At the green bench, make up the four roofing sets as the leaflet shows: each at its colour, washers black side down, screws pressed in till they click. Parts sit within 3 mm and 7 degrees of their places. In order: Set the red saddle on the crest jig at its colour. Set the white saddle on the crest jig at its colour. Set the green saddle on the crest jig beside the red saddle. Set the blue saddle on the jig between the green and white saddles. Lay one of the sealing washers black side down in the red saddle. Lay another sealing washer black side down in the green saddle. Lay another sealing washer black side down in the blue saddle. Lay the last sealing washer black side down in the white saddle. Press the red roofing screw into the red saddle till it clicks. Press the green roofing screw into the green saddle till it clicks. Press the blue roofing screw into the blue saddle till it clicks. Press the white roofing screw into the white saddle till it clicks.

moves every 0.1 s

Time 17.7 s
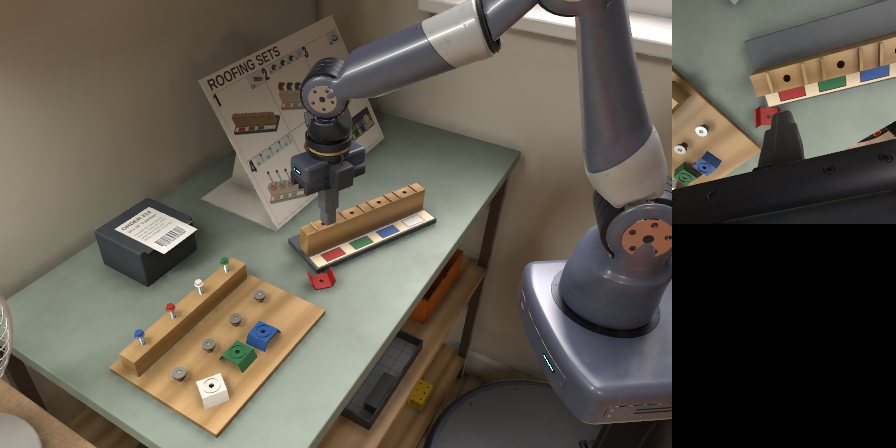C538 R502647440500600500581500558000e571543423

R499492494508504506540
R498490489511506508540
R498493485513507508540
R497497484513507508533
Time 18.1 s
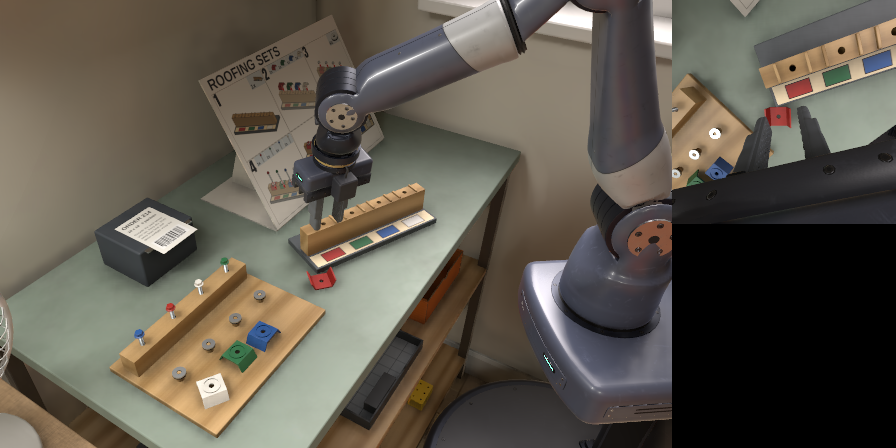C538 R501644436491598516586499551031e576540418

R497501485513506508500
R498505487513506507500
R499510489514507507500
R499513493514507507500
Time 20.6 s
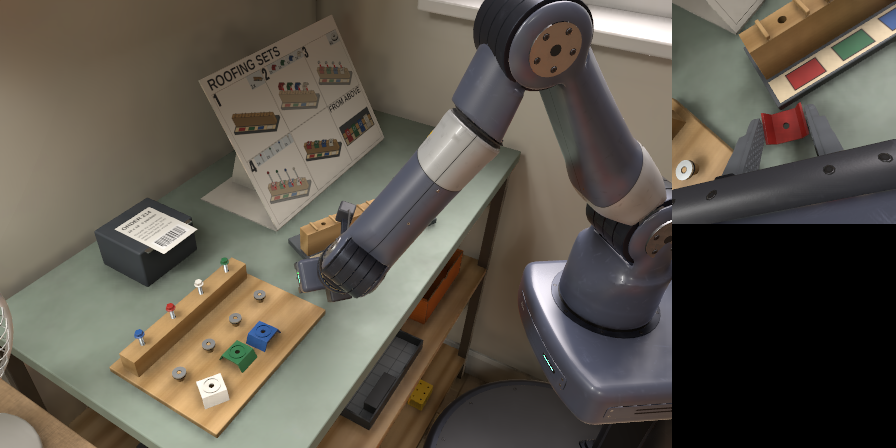C538 R499667429480571568596500528043e555554399

hold
hold
hold
R501493499497500499505
R501488498493501498500
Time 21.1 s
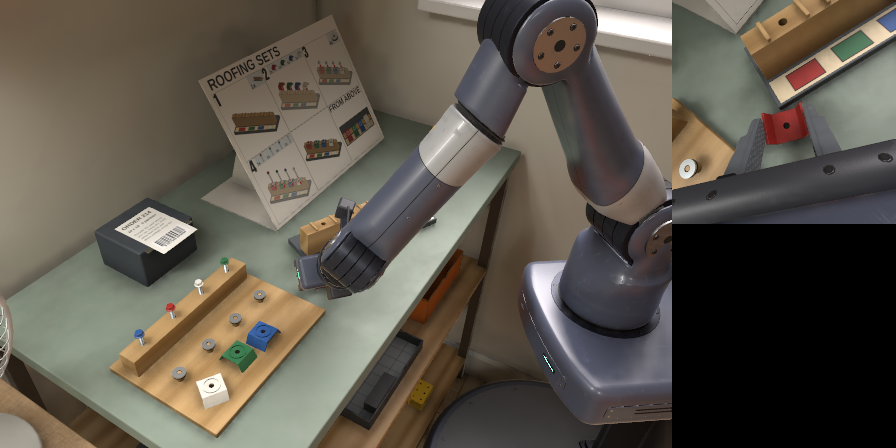C538 R499666428481573565596500528043e556553400

R503489497488502497500
R505493496485502496500
R506494495483502496500
R507496493482503495500
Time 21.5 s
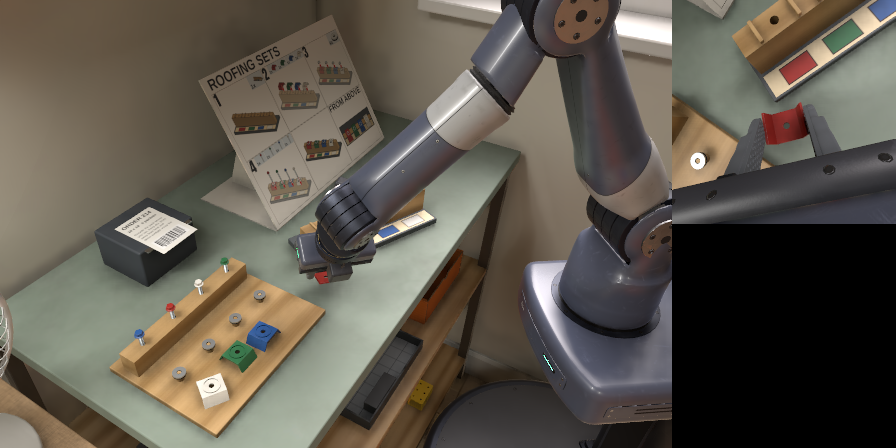C538 R501663426488587547597500525043e563548405

R508497493481503495500
R509498493482502496500
R510498492482502496500
R510498492482502496500
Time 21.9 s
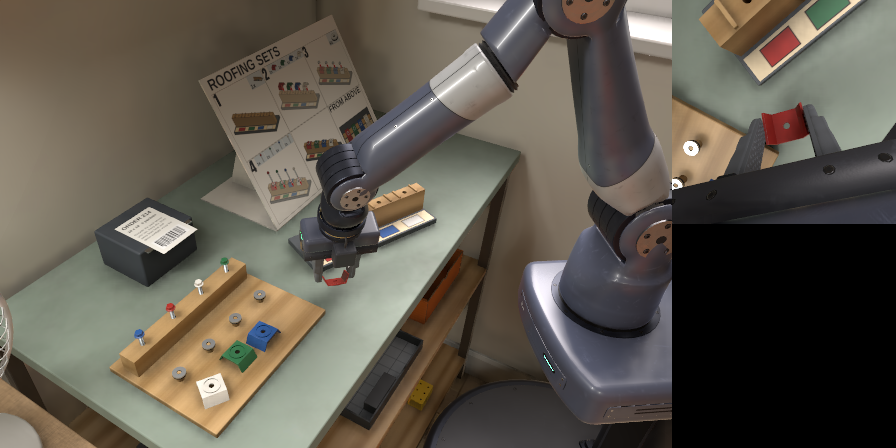C538 R505662423495597522598500521043e567544411

R510499492481502496500
R510499492481502496500
R509499492482503496500
R509499492482503496500
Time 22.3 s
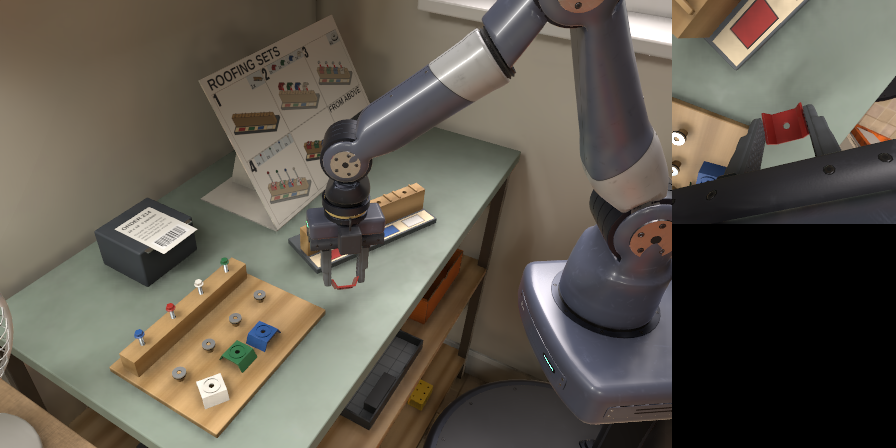C538 R509662419501600494599500517043e569543416

R509499491482502497500
R509499491482502497500
R510499492481502497500
R510499492481502497500
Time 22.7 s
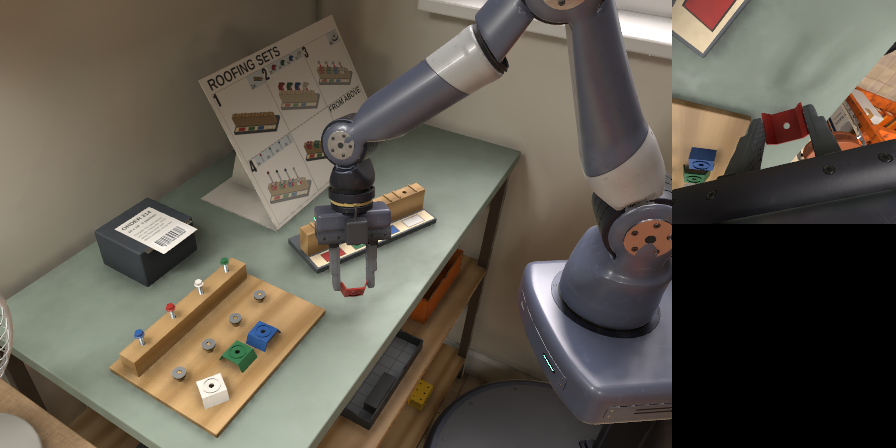C538 R513661415504594466599500514043e568544422

R509499492482503497500
R508499492482503498500
R508499493481502498500
R508500494482502498500
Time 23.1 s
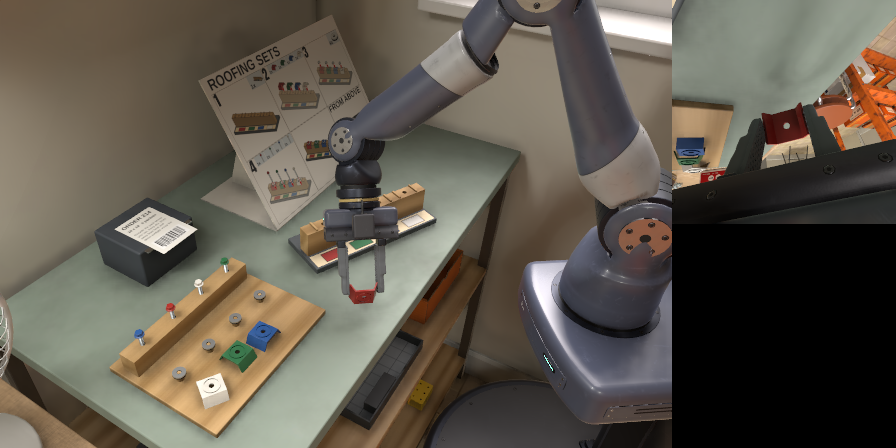C538 R517661412506581441600500510043e564547428

R507502494484502498500
R506504495487502499500
R504503497
R502501499498500500500
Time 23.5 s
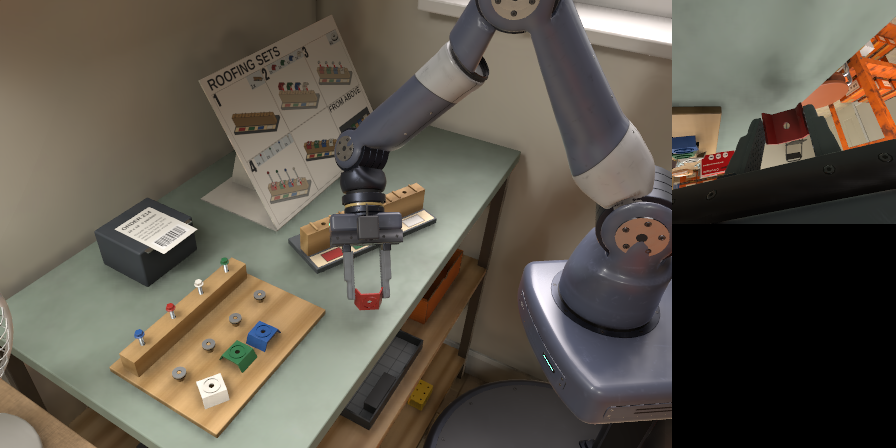C538 R518662410505571430600500508043e561551433

hold
hold
R500505501
R500510501
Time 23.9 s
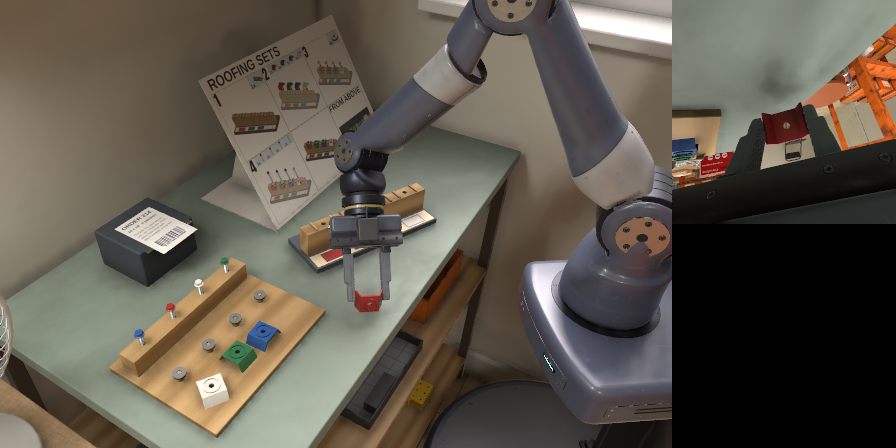C538 R518664410505570429600500508043e560552434

R500511501
R501508501
R501505500
R501502500500500500512
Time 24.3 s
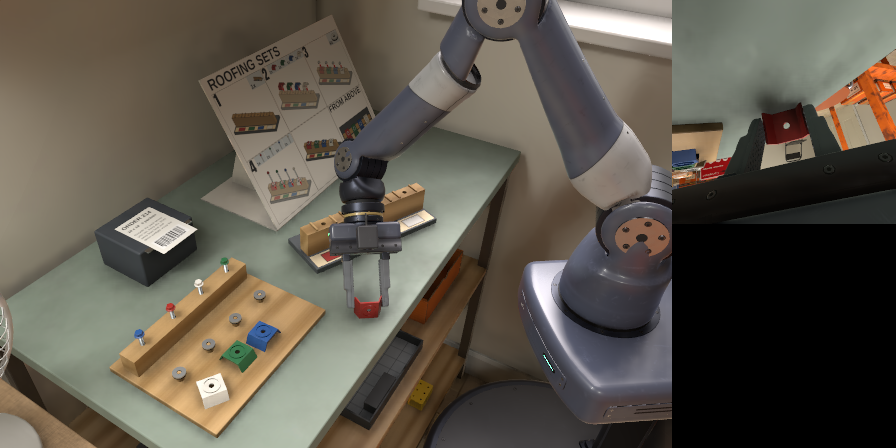C538 R518667410505571429600500508043e557554435

hold
hold
hold
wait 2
R501489500
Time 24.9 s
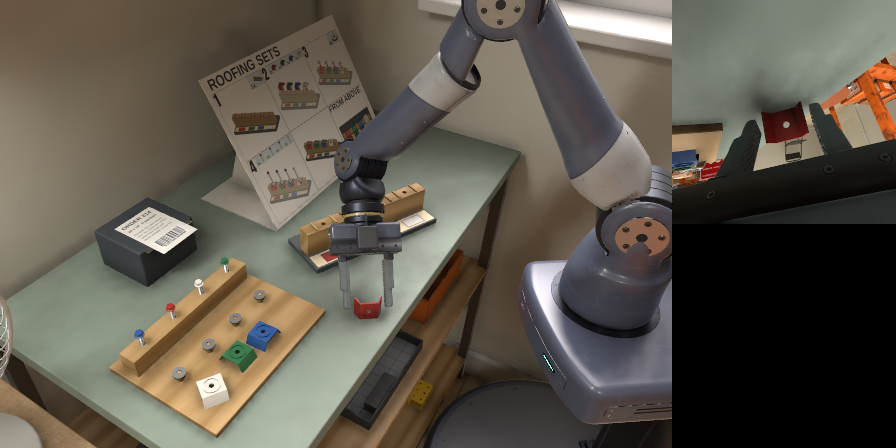C538 R518668410505571429600500508055e557554435

R501480500501500500500
R501483501506500500500
R500491501511500501500
R501496502515500501500
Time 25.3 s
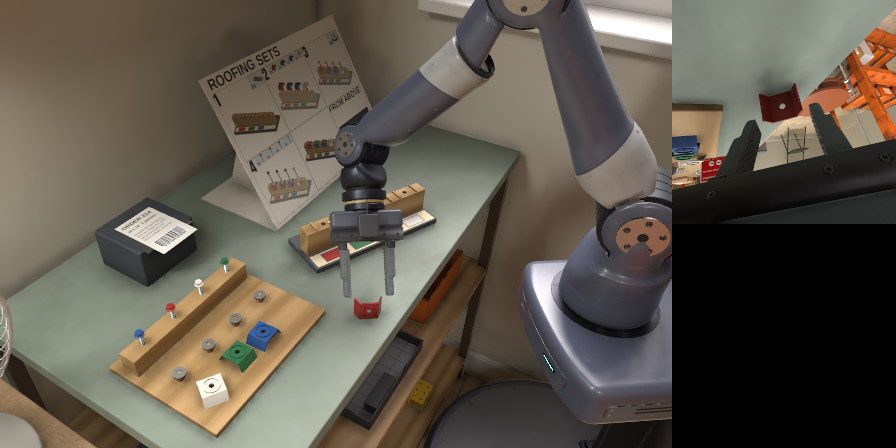C538 R518661410505577436600500508055e564548431

R501497502517500501500
R500497502518500502500
R501497501518500502500
R501498501518500502500
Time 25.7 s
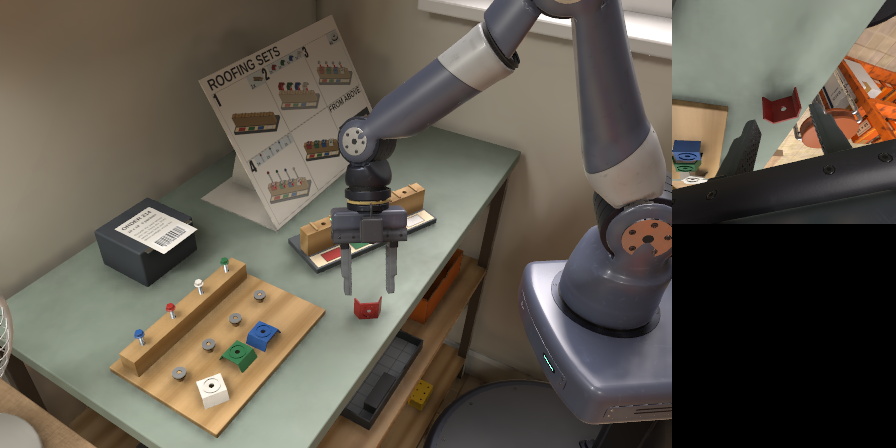C538 R518660411503591459600500508055e571543423

R501498501518500501500
R501498500518500501500
R501499500518499502500
R501499500518499502500
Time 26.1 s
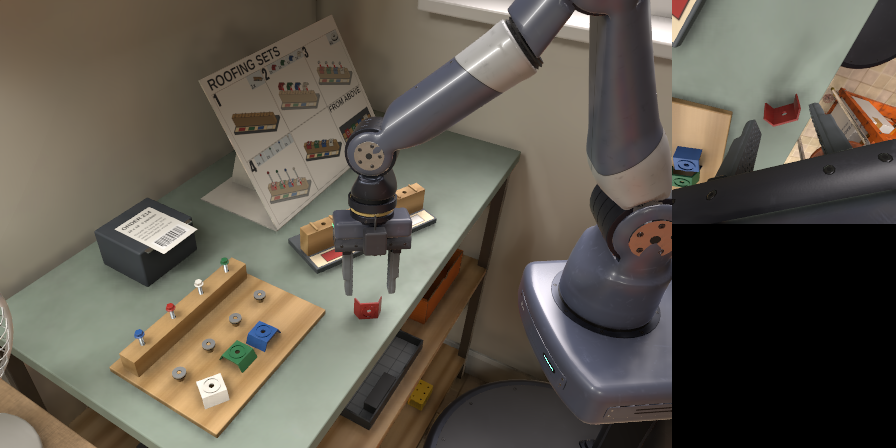C538 R519660411501599485600500509055e576540416

R500499499518500502500
R500499499518500502500
R501499500518500501500
R501499500517501501500
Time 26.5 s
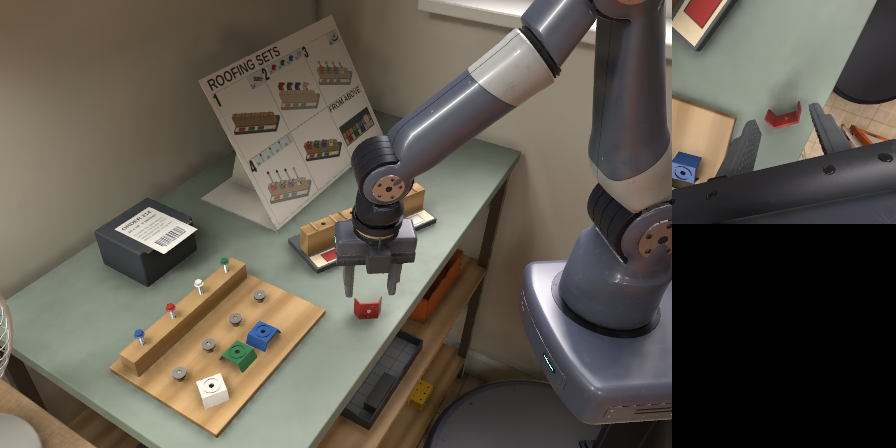C538 R518659411499600509600500509055e577539409

R501499500518500502500
R501499500518500502500
R501499500518500502500
R501500500518500501500
